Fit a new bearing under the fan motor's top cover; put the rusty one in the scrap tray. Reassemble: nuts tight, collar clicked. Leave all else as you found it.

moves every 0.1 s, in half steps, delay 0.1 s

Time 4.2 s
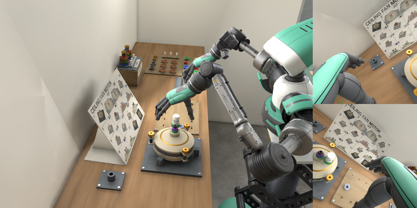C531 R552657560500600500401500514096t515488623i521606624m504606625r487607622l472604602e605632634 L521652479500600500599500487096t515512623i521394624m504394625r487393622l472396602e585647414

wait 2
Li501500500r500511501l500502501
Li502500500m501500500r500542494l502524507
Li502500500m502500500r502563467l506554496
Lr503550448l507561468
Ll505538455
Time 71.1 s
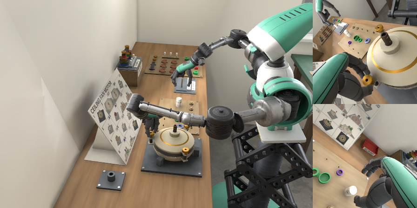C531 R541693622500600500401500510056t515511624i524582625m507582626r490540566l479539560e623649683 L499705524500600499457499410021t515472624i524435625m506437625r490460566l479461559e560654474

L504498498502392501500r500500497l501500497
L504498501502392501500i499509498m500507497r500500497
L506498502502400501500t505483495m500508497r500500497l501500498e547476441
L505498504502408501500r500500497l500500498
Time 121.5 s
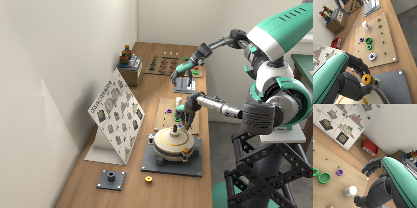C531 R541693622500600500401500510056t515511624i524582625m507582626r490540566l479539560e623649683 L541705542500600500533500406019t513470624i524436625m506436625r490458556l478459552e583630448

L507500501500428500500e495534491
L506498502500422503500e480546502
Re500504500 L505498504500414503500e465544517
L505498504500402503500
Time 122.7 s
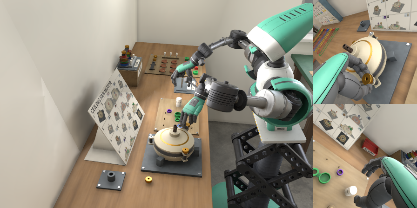C531 R541693622500600500401500510056t515511624i524582625m507582626r490540566l479539560e623650683 L542705543501600501559499581019t515470624i523435625m506436625r490458556l478458551e560629484

L500498500497414500500e514448567
L500498497499430502500e532428574
L498498499499460502500e532438555
hold
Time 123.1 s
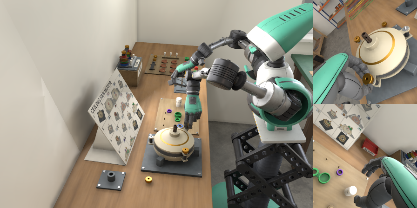C531 R541693622500600500401500510056t515511624i524582625m507582626r490540566l479539560e623650683 L542705543500600500499500600019t516470624i523435625m506438625r490458556l478458551e564616500

hold
L498498496
L498498496500502500500t501488496i499507498m500504498
L498498499500512500500t500497500i500501500m500501500
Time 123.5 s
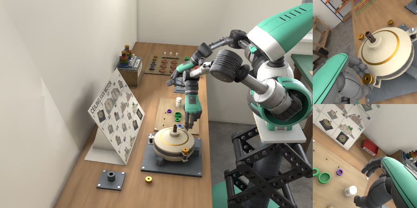C531 R541693622500600500401500510056t515511624i524582625m507582626r490540566l479539560e623650683 L542705543500600500493500600019t516471624i523435625m506438625r490458556l478458551e566613503

L498498499500524500500t500501500i500499500m500499500e496506486
L498498499500540500500i500498500m500498500e495508478
L500500497500558500500t500501500i500498500m500498500
L501500498498582499500t500502500i500497500m500497500
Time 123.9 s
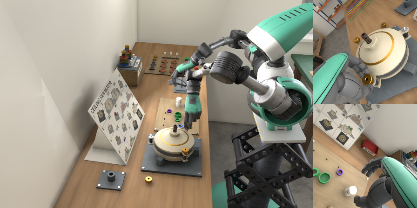C531 R541693622500600500401500510056t515511624i524582625m507582626r490540566l479539560e623650683 L542705543500600501511499599022t516473625i523434625m506436625r490458556l478458551e565613500

L503498497498600499500t500506499i500495500m500494500r500501502l500501501
L503498497500608500500i500497500r500502506l501502505e526476438
L503500497500610500500t499503500m501496500r500501505l500501503
L501500498500610500500l501502505
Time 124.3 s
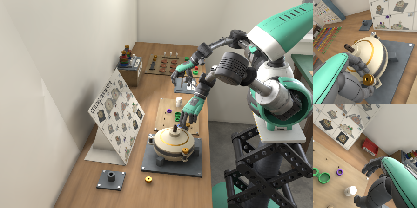C531 R541693622500600500401500510056t515511624i524582625m507582626r490540566l479539560e623650683 L542705542500600500572500569032t516478624i523429625m506431625r490459558l478459553e569610490

L500500500501610498500r500500502l500500503e521548369
L502498501501610498500r500500502l500500502e522598343
L500500497501606498500r500500502l500500502e537600359
L497500495500600500500r500500502
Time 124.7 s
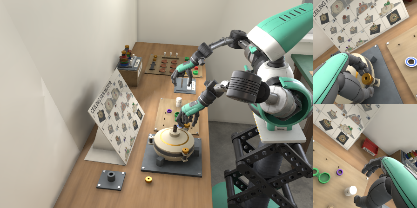C531 R541693622500600500401500510056t515511624i524582625m507582626r490540566l479539560e623650683 L542704543501600500600499493034t515478625i523429625m507429625r490459562l478460557e574619464

L497502497500594500500r500500502
L497500500501584498500r500500502l501500501
L497500500501574498500
L496500499501568498500l501501501
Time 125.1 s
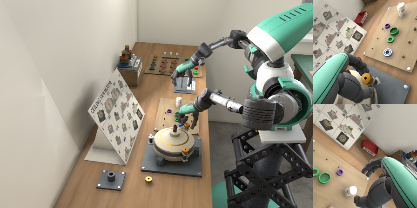C531 R541693622500600500401500510056t515511624i524582625m507582626r490540566l479539560e623650683 L542705542500600499572499430034t515478625i523429625m507429625r490459565l478460559e583628449

L496500499501570498500r500501501e496544486
L499498502501572498500e486566488
Re500498500 L499500502501574498500e477566502
L499500502500584500500
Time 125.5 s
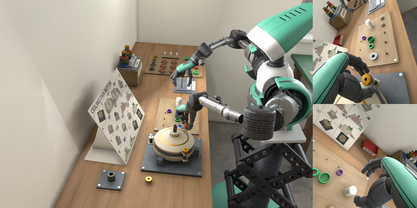C531 R541693622500600500401500510056t515511624i524582625m507582626r490540566l479539560e623650683 L541704542500600500528500404034t515478625i523429625m507429625r490460566l479461560e582636446

L499500502500596500500
L500498503501604498500
L500498503501610498500
L500500503500612500500e440508580
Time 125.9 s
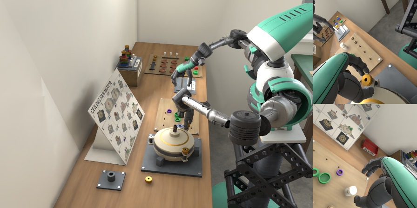C531 R541693622500600500401500510056t515511624i524582625m507582626r490540566l479539560e623649683 L541704542500600500461500408034t515478625i523429625m507429625r490460566l479461560e573644453

L500500503498610499500
L499500502497610500500e453498591
L500500500499612502500e461486590
L500500500499612502500
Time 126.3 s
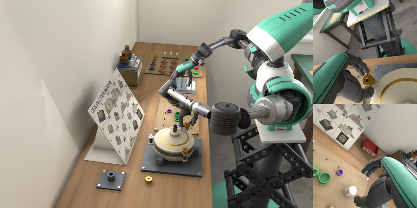C531 R541693622500600500401500510056t515511624i524582625m507582626r490540566l479539560e623649683 L541705543500600501406501466034t515478625i523429625m507429625r490460566l479461560e562646471

L500500500497610500500e478486576
L500500500496610502500e487468568
L500498497497610503500e495456556
L500498497497586503500e500460537
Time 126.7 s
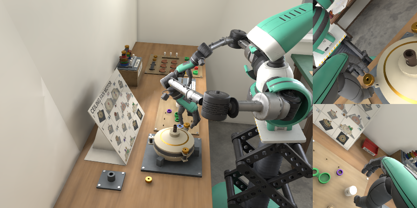C531 R541693622500600500401500510056t515511624i524582625m507582626r490540566l479539560e623649683 L541705543501600501411500546034t515478625i523429625m507429625r490460566l479461560e557642487

L500500497497544500500
hold
hold
hold
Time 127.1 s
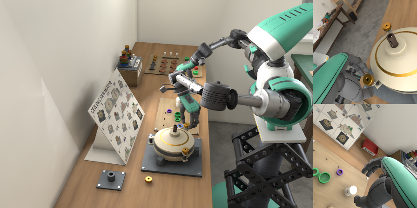C531 R541693622500600500401500510056t515511624i524582625m507582626r490540566l479539560e623649683 L542705543501600500436500577034t515478625i523429625m507429625r490460566l479461560e557637491

L500498500500498503500t500494500i500505500m500504500
hold
L500500500500498500500t500494500i500505500m500504500
L500500500500496500500t500495500i500505500m500504500
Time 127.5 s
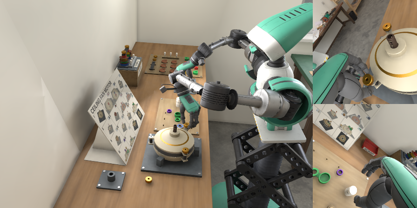C531 R541693622500600500401500510056t515511624i524582625m507582626r490540566l479539560e623649683 L541704543500600500436500577026t515474625i523433625m507432625r490460566l479461560e557637491

L500500500500494500500t500495500i500505500m500504500
L500500500500484500500t500500499i500499500m500504501
L498500499500448500500m500505500e501508483
L500500497502408501500t501493498i500504499m500501499e505506463
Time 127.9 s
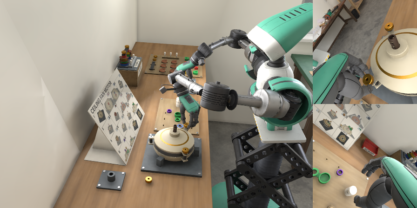C531 R541693622500600500401500510056t515511624i524582625m507582626r490540566l479539560e623649683 L541704543500600500431500572021t515472625i524435626m507436625r490460566l479461560e557638491

L498500496502388501500t502485497i499509498m499504497r500499498l500499498
L498500496500384500500t503479494i499511497m499506496r500500497l501500497e517510430
L501500496500384500500t504478494m499509497r500500497l501500497e526502420
L504500495502384501500i498511497r500500497l501500497
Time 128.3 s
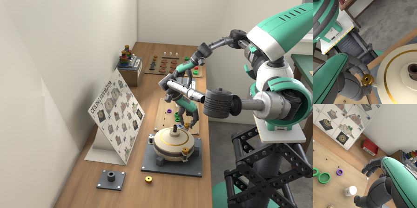C531 R541693622500600500401500510056t515511624i524582625m507582626r490540566l479539560e623649683 L541705543499600500400499506019t513471624i524436625m506436625r490460564l479461558e559639481

L504500495502382501500t506480494i498510497m500508497r500500497e546494405
L505500497502382501500r500500497l500500498
L505500497500384500500r500500497l500500498e559488414
L505502497503386500500
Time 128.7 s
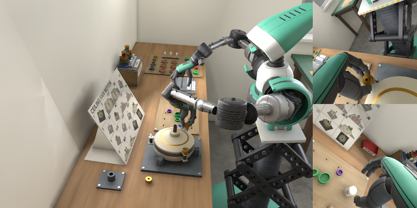C531 R541693622500600500401500510056t515511624i524582625m507582626r490540566l479539560e623649683 L541704543499600499431499427019t513471624i524437625m506437625r490460561l479461555e568638462

L507502498502394501500r500499497l500499498e561480436
L508500496502404501500
L507502498502414501500e541458477
L508502499500424500500t507480494i498511497r500499499l500499499
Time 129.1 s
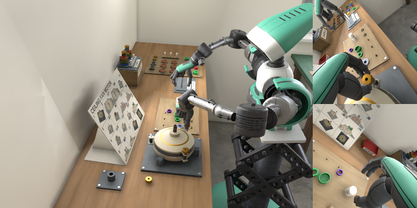C531 R541693622500600500401500510056t515511624i524582625m507582626r490540566l479539560e623649683 L540704542500600499503499400019t513470624i524436625m506436625r490459558l479460553e579634449

L508500499500432500500e519468495
L507502501500434500500e508500494
L509502502500428500500r499499499l500499499e496528492
L507500504502422501500e484542497
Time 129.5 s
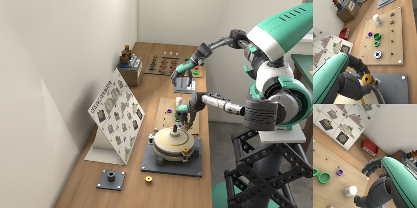C531 R541694622500600500401500510056t515511624i524582625m507582626r490540566l479539560e623650683 L541704542501600500553499415019t513470624i523436626m506436625r490459557l478459552e584628448

L505500504500418503500e468548510
L505500504500404503500
L503500505500392503500
L502498507500386503500
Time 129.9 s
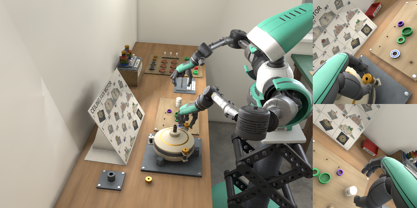C531 R541693622500600500401500510056t515511624i524582625m507582626r490540566l479539560e623650683 L541704542501600500593499463018t514470624i523435626m506436625r490458556l478458551e578636451

L502498507500384500500e428482614
L500498506499384502500e440482615
L499500504499384502500e456482612
Re500496500 L499502504499384502500e475462607
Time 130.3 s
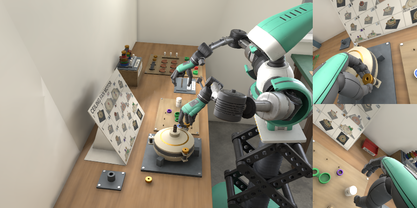C531 R541693622500600500401500510056t515511624i524582625m507582626r490540566l479539560e623649683 L542704542501600501589499545018t515470624i523435626m506437625r490458556l478458551e564633472

L497500503497386500500e495438600
L499500502497398500500e505446585
L499500502497412500500e512452567
L498500499499426502500e532426577
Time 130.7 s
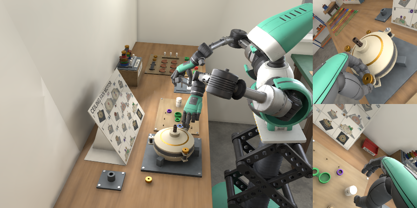C531 R541693622500600500401500510056t515511624i524582625m507582626r490540566l479539560e623649683 L542704543500600500528500596018t516470624i523435626m506437625r490458556l478458551e561623492

L498498499500456500500t502481494i499513496r500499500e532436561
L498498499500484500500
L498496499
L498494499
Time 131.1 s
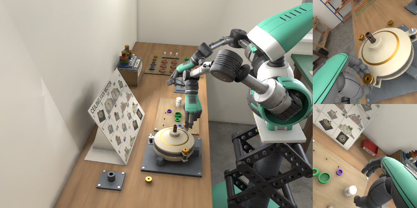C531 R541693622500600500401500510056t515511624i524582625m507582626r490540566l479539560e623649683 L542704543500600500493500600018t516470625i524435626m506438624r490457556l478458551e566613503

hold
hold
L501498498
hold
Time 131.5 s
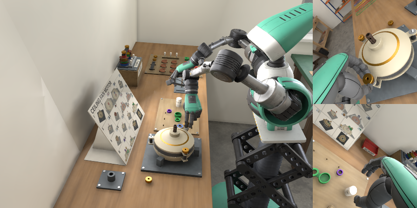C531 R541693622500600500401500510056t515511624i524582625m507582626r490540566l479539560e623649683 L542704543500600500493500600018t516470624i524435626m506438624r490457556l478458551e566612503

L500494500
L500470500
L500442497500506500500t501481494
L496420486500526500500
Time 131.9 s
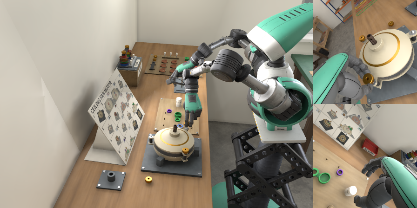C531 R541693622500600500401500510056t515511624i524582625m507582626r490540566l479539560e623649683 L542701543500600500493500600018t516470624i524435626m506438624r490457556l478458551e566611502

L489416470500548500500e539454447
L476446438500566500500e541466417
L465484414498578499500e535496381
L460508401498590499500e534534348
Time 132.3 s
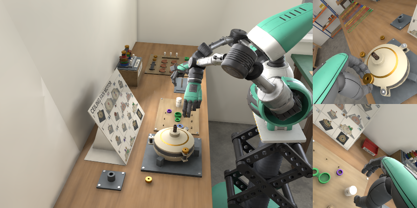C531 R541693622500600499401500510056t515511624i524582625m507582626r490540566l479539560e623649683 L539686536500600501526499597018t516470624i524435626m506438625r490457556l478458551e574603490

L459518400500598500500e551554334
L462522403500600500500e576570332
L465520408498600499500e594592344
L470518417498594499500e598624365
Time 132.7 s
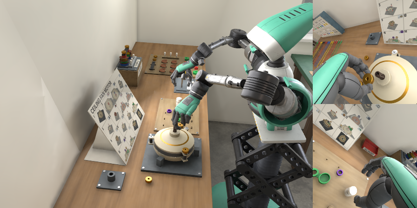C531 R541693622500600500401500510056t515511624i524582625m507582626r490540566l479539560e623649683 L530689515501600501582499557018t516470624i524435626m506438625r490457556l478458551e586613456

L471518426500586500500e593650393
L468520426500580500500e584646425
L469520422500578500500e570610460
L469520422500578500500e551568480
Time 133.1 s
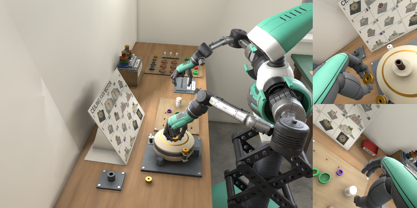C531 R541693622500600500401500510056t515511624i524582625m507582626r490540566l479539560e623649683 L524693498501600501600499495018t515470624i524435626m506438625r490457556l478458551e605642433

L469522422500576500500t500481495i498513496m500506498
L468530420500574500500
L471550432499566502500
Re501500498 L479578451500556503500e471496507
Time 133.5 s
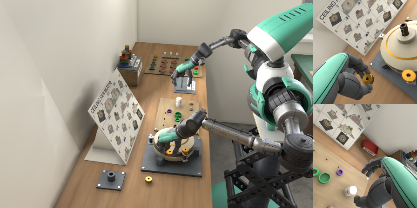C531 R541693622500600500401500510056t515511624i524582625m507582626r490540566l479539560e623649683 L517698480502600501582499443018t514470625i524436626m506437625r490457556l478458551e611650430

Re501500498 L489596473502538501500t503481494e469504508
Re501500498 L496602489e475510508
L500586500499504502500e482508509
L503568503
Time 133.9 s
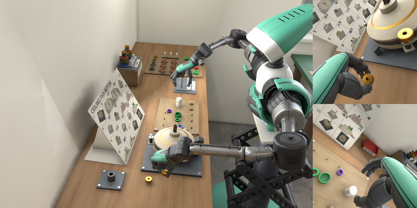C531 R541693622500600500401500510056t515511624i524582625m507582626r490540566l479539560e623649683 L514717473501600501563500422018t514470625i524436626m507437625r490457556l478458551e605650432

L502538501
L500514500
hold
L502498501
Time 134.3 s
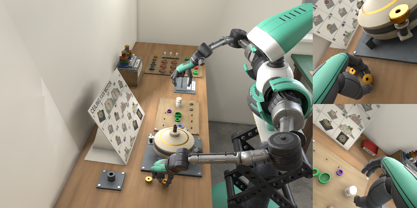C531 R541693622500600500401500510056t515511624i524582625m507582626r490540566l479539560e623649683 L514727473500600500563500422018t514470625i524436626m507437625r490457556l478458551e603651433

hold
L502500501
L500504500
L500508500t504481494
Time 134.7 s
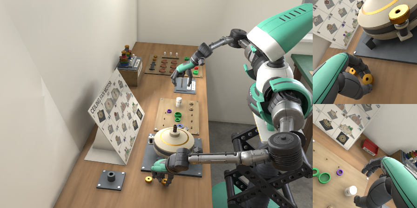C531 R541693622500600500401500510056t515511624i524582625m507582626r490540566l479539560e623649683 L514727473500600500563500422018t514470625i524436626m507437625r490457556l478458551e603651433

L500508500
L500506500
L502506501
L500498500
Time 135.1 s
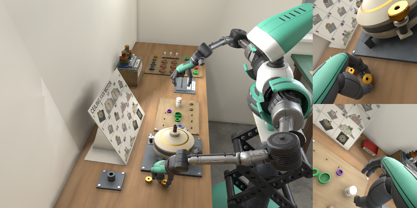C531 R541693622500600500401500510056t515511624i524582625m507582626r490540566l479539560e623648683 L514729473500600500563500422018t515470625i524436626m507437625r490457556l478458551e602651433

hold
L500500500
hold
hold
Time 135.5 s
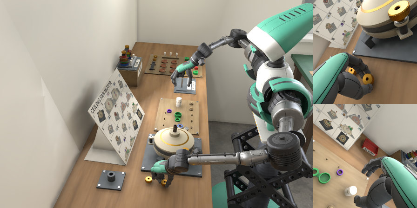C531 R541693622500600500401500510056t515511624i524582625m507582626r490540566l479539560e623649683 L514729473500600500563500422018t515470625i524436626m507437625r490457556l478458551e602651433

Li497513495
Lt502490498i498507498m500503499
Lt500499500i501500500m500500501
Lt500501500i501499500m500499500
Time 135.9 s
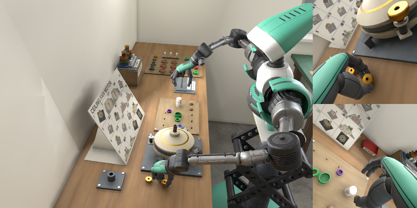C531 R541693622500600500401500510056t515511624i524582625m507582626r490540566l479539560e623649683 L514729473500600500563500422019t515470625i524435626m507437625r490457556l478458551e602651433

Lt500501500i500499500m500498500
Lt500502500i500498500m500498499
Lt500502500i500498500m500497500
Lt500508499i500493500m500492500r500502503l500501503
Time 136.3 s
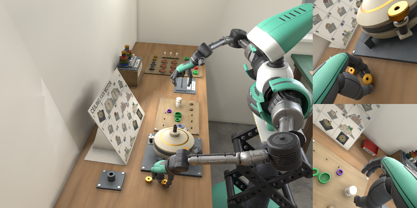C531 R541693622500600500401500510056t515511624i524582625m507582626r490540566l479539560e623649683 L514729473500600500563500422023t515473625i524433626m507435625r490457556l478458551e602651433

Lr501503504
Lr500502506l501502506
Lt500502500l501501503
Li499500499l500500503
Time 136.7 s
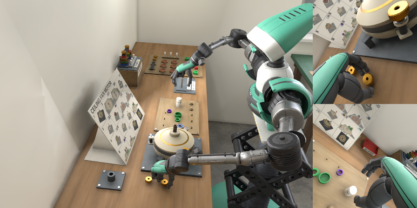C531 R541693622500600500401500510056t515511624i524582625m507582626r490540566l479539560e623649683 L514729473500600500563500422037t515480624i524427626m507427625r490460560l478459554e602651433

Lr500500502l500500502
Lt500499500r500500502
Lr500500502
L500486500r500500502l501500501
L500462500
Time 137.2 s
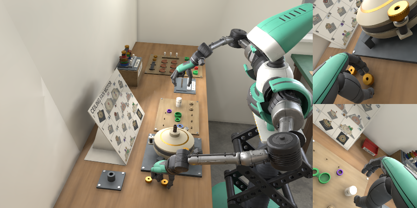C531 R541693622500600500401500510056t515511624i524582625m507582626r490540566l479539560e623649683 L514728473500600500563499422038t515480625i523427625m507427625r490460565l478460558e602651433

L500440500500518500500l500501501
L501424498500550500500l500501501
L501422498501576498500
L502430501500588497500
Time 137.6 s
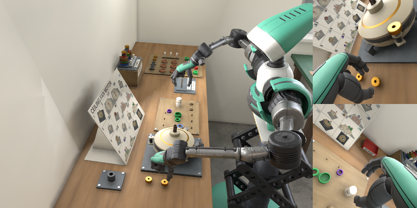C531 R541693622500600500401500510056t515511624i524582625m507582626r490540566l479539560e623649683 L514715473500600500543500410038t515480625i523427625m507427625r490460566l478461560e602650433

L503442505500594497500
L507448511501596498500
L513456516501596498500
L520464522500596497500e439480548
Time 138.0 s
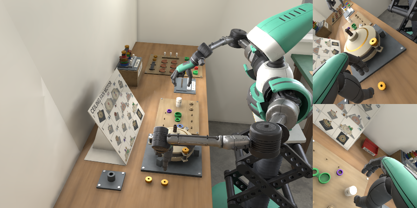C531 R541693622500600500401500510056t515511624i524582625m507582626r490540566l479539560e623649683 L515703474499600500475500403038t515480625i523427625m507427625r490460566l478461560e588646440

L527474527498598499500e446476546
L528482532498598499500e457478542
L530490533498596499500e465486536
L530496533498596499500e474484531
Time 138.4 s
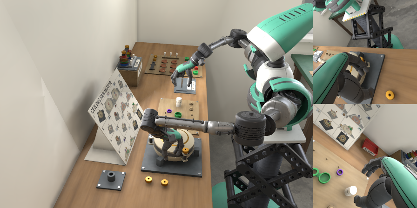C531 R541693622500600500401500510056t515511624i524582625m507582626r490540566l479539560e623649683 L521698480499600500418499443038t515480625i523427625m507427625r490460566l478461560e578642449

L533500535498596496500
L536500538498594496500
L538500542498594499500e489484517
L541500545500594500500e493476515
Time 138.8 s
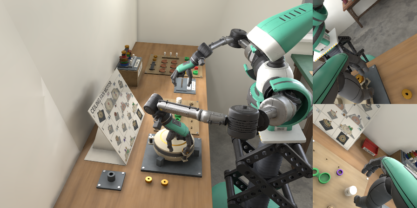C531 R541693622500600500401500510056t515511624i524582625m507582626r490540566l479539560e623648683 L528697488500600500401500511038t515480625i523427625m507427625r490460566l478461560e573639454

L539502543498582499500e496476515
L536504538498562499500e495484512
L525506526500538497500
L511502512501516498500
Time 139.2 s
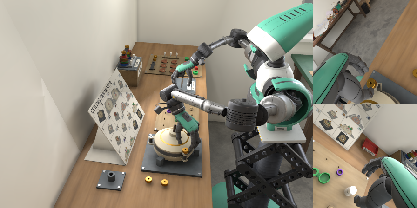C531 R541693622500600500401500510056t515511624i524582625m507582626r490540566l479539560e623648683 L536698497500600499421500562038t515480625i523427625m507427625r490460566l478461560e572635457

hold
L498500499
hold
L500508500t500498500m500501500
